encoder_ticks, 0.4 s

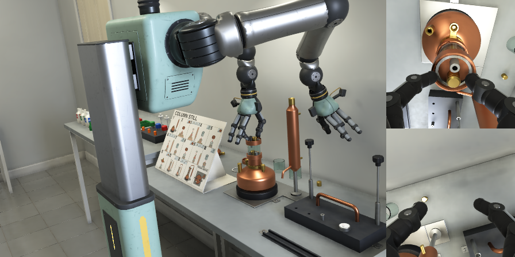R joints 103 29 -125 97 -58 -14 -101, 622 -205 237, 35 -11 -93, -22 -97 3, 57, tips 0 -38 145, 23 103 129, 0 36 147, -23 102 130. L joints 98 10 -112 110 -68 0 8, 419 5 237, 1 -1 -100, 100 0 1, 33, tips 0 27 144, 23 -88 139, 0 -24 145, -23 -91 139. Torso joints 841. Base. Camera -519 -1119 674, 50 83 -26, 83 -54 -11
3216,2376,624,3152,1390,1885,901,57,0,-38,145,23,103,129,0,36,147,-23,102,130,3165,2167,776,3300,1275,2047,2144,33,0,27,144,23,-88,139,0,-24,145,-23,-91,139,841,0,0,2048

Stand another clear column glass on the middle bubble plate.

3283,2383,660,3182,1324,1936,920,57,0,-39,145,23,102,130,0,37,147,-23,102,130,3173,2171,783,3307,1269,2055,2147,68,0,43,145,23,-102,129,0,-42,146,-23,-102,129,841,0,0,2048
